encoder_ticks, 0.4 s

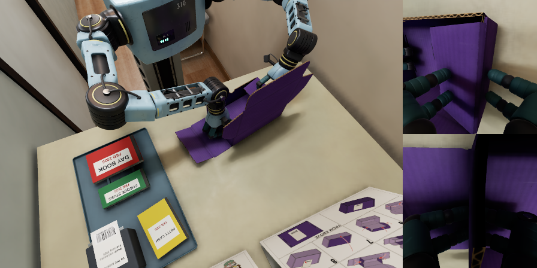R joints 90 25 -107 106 76 -73 -2, 433 -40 -5, 15 0 -99, 4 100 1, 0, tips 19 -6 106, 19 7 106, -19 6 109, -19 -6 109. L joints 69 64 -74 110 98 -75 -51, 443 188 59, -1 -40 -92, 5 91 -40, 47, tips 19 30 114, 19 -32 116, -19 -32 115, -19 30 115. Torso joints 640. Base. Camera 716 -313 706, -40 26 -88, 60 80 -3
3075,2328,829,3256,2914,1223,2020,0,19,-6,106,19,7,106,-19,6,109,-19,-6,109,2834,2773,1207,3297,3166,1199,1472,47,19,30,114,19,-32,116,-19,-32,115,-19,30,115,640,0,0,2048

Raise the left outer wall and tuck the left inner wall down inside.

3071,2325,816,3263,2882,1232,2041,0,19,5,97,19,-9,91,-19,-14,88,-19,15,87,2871,2710,1164,3305,3043,1109,1569,41,19,24,109,19,-34,116,-19,-32,116,-19,24,109,640,0,0,2048
